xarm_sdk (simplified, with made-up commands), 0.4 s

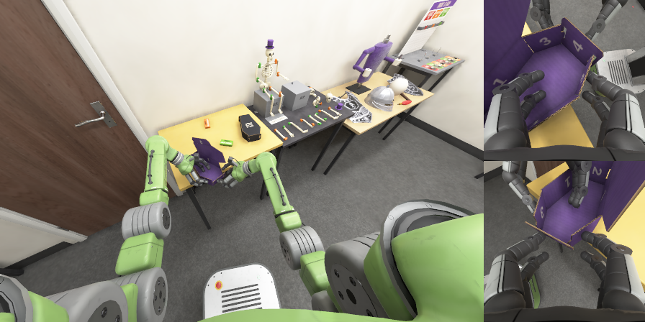R 546 3 848, 28 69 -67, 92 -38 0, 54, tips 19 -36 147, 18 34 147, -18 35 147, -18 -35 147. L 567 100 847, -9 -56 -82, -99 16 0, 62, tips 18 39 146, 18 -39 147, -18 -39 146, -18 39 147. Base. Camera 104 -13 1517, 61 -10 -78, -16 -99 0
right.set_servo_cartesian([546.5, 3.5, 848.0, -179.9, -47.9, 67.5])
right.set_gripper_position(367)
right.move_thumb(19.2, -36.4, 146.8)
right.move_index(18.4, 34.1, 146.9)
right.move_middle(-18.4, 35.5, 146.8)
right.move_ring(-18.4, -35.3, 146.8)
left.set_servo_cartesian([567.3, 100.4, 846.8, 179.8, -34.8, -99.1])
left.set_gripper_position(416)
left.move_thumb(18.5, 38.9, 146.2)
left.move_index(18.4, -38.9, 146.6)
left.move_middle(-18.4, -39.3, 146.1)
left.move_ring(-18.4, 39.2, 146.7)
base.move(0.0, 0.0, 0.0)

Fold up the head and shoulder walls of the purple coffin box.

right.set_servo_cartesian([558.2, 6.0, 847.2, -179.9, -47.9, 67.4])
right.move_thumb(18.2, -35.4, 146.8)
right.move_index(18.4, 35.1, 147.0)
right.move_ring(-18.4, -34.9, 146.8)
left.set_servo_cartesian([562.0, 99.8, 835.1, 176.8, -35.1, -97.4])
left.set_gripper_position(407)
left.move_thumb(18.5, 37.8, 147.2)
left.move_index(18.4, -39.0, 146.6)
left.move_middle(-18.4, -37.1, 147.5)
left.move_ring(-18.4, 39.0, 146.7)
base.move(0.0, -0.1, 0.0)
